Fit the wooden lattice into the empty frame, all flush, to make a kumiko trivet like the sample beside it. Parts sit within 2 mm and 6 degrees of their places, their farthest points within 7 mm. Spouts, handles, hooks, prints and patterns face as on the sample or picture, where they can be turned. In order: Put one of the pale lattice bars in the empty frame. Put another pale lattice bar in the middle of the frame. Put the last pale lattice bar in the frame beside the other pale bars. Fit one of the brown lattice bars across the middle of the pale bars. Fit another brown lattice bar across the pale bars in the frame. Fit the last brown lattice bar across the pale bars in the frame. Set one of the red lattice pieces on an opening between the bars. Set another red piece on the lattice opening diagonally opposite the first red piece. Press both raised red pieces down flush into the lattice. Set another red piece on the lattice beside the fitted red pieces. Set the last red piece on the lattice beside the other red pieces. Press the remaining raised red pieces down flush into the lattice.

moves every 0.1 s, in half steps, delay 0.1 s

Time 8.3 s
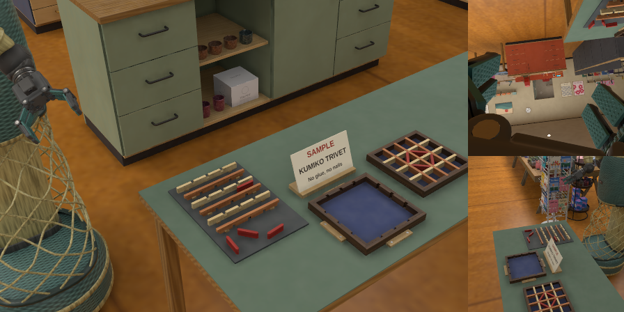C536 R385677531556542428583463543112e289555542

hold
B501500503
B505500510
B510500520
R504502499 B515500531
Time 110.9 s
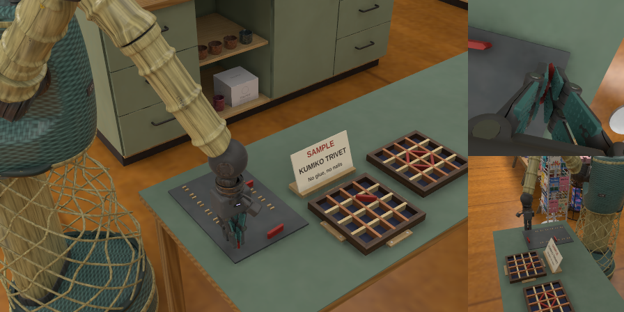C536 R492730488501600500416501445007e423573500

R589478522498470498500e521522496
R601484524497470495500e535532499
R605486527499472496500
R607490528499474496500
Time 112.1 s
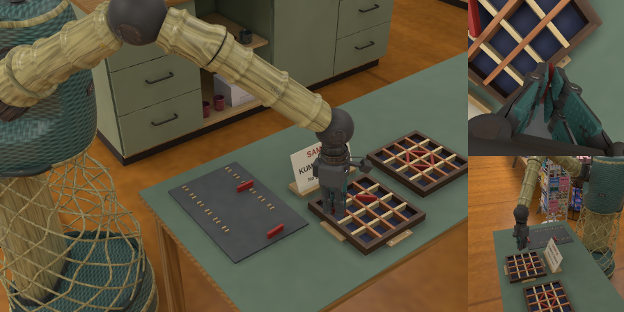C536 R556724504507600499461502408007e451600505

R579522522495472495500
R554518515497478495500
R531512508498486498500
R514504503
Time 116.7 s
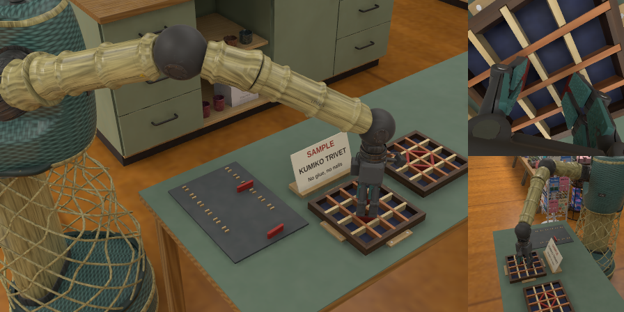C536 R576734518500600500482500402059e467624516

hold
hold
R498516498
R500496500
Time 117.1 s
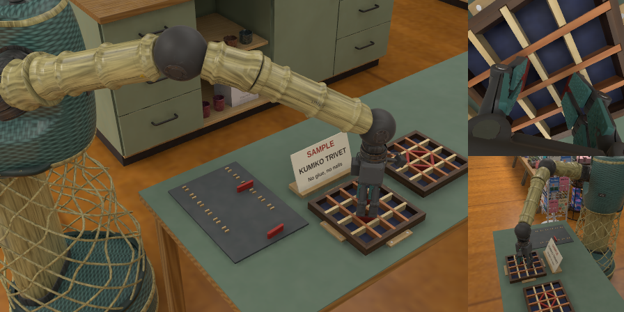C536 R576734518500600500482500402059e468625516

R500478500
R498460502498500498497
R489446504498496491500
R483440505497492485497
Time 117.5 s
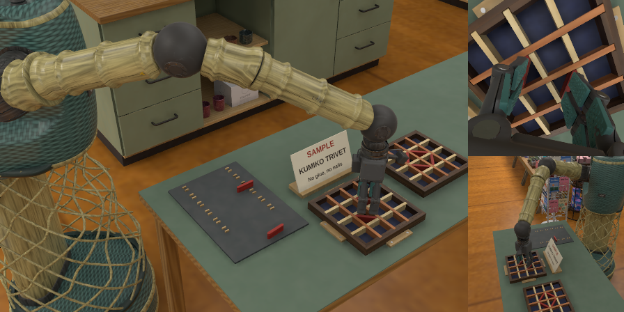C536 R576730518500600500482500402055e466621516

R474428507496488479500
R463420513495484475495e433394478
R454418517493482472500e424390483
R445426520491484472494e422394492
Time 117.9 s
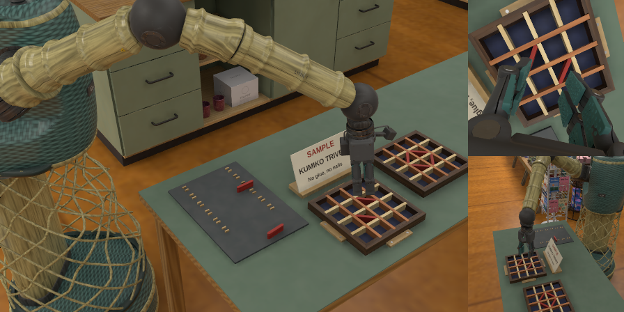C536 R571715519516599497491499400047e455601513

R436436524491482474500e422396505
R427448526491480476493e421404517
R419456529491480482500
R410466531492480488493
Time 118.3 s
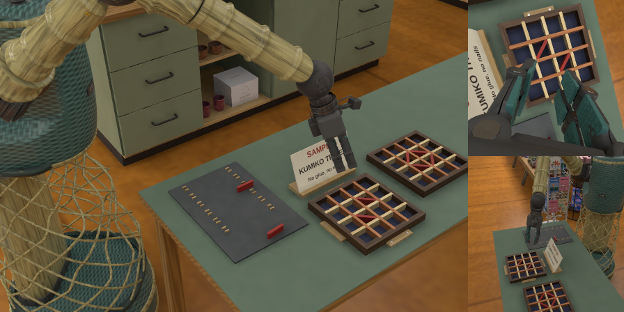C536 R558701524537593494504492400033e438578514

R406478532491480494500
R403492534490480500500
R405506534493480507500
R406518532493480513500
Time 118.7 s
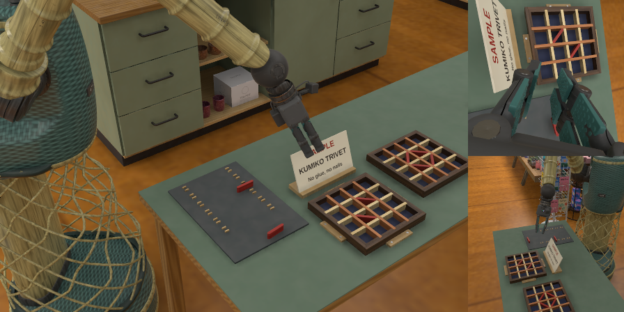C536 R537696531544590495518485403026e423563521

R408532531494480517500e476490479
R414542530495480524500e491504464
R423552527496480528500e507520453
R430564525498480532500e522534449
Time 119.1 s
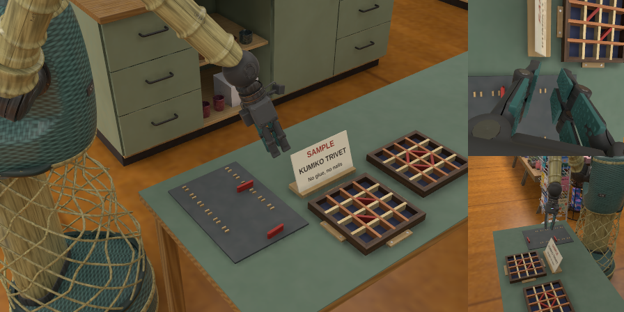C536 R515703538532595497537484408026e417560517

R439574520500482533500e537546450
R447580518500482533500
R458582516500484529500
R469576512502486523500
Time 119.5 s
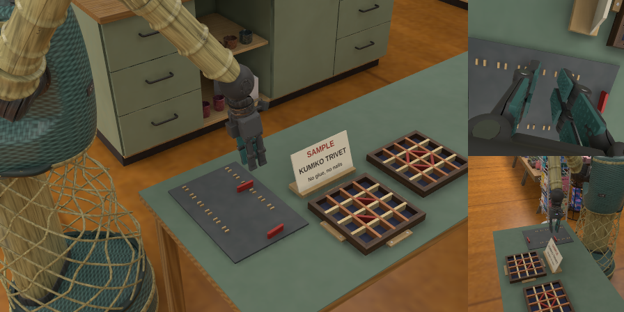C536 R503716542512599499550492414026e424568510

R480556508501490515500
R489534504500494508500
R496514501
R498504502
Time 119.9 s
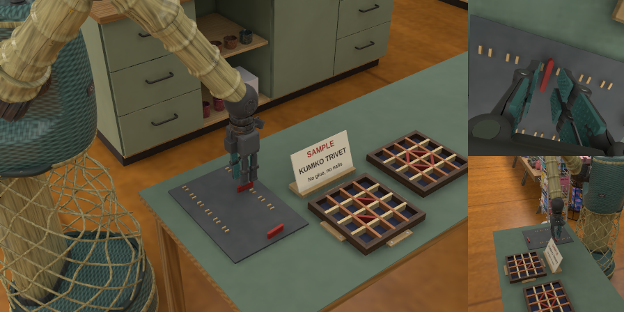C536 R498729544500600500557500418026e432576508

hold
hold
R502510498
R505520497500502500500
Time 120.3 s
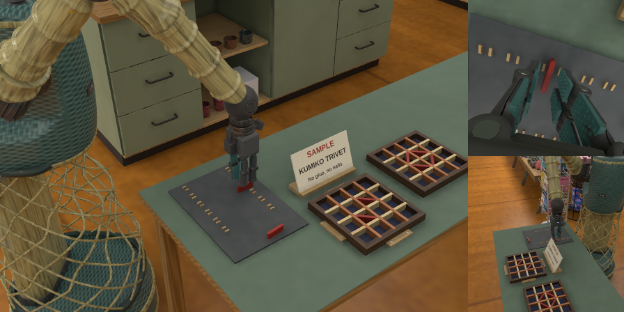C536 R498730544500600500557500418026e433576508

R504526499
R502526500
R500518502
hold
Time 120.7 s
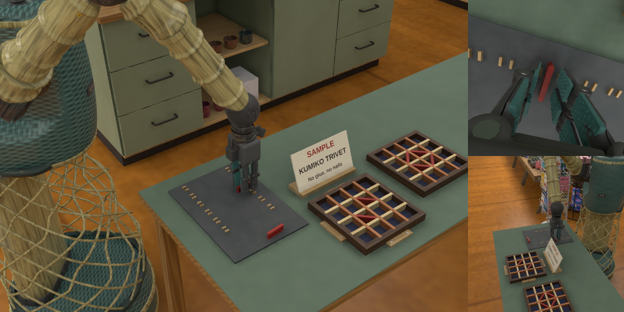C536 R498735544500600500557500418026e436579509

R500500500
R498500500500500500474
hold
hold
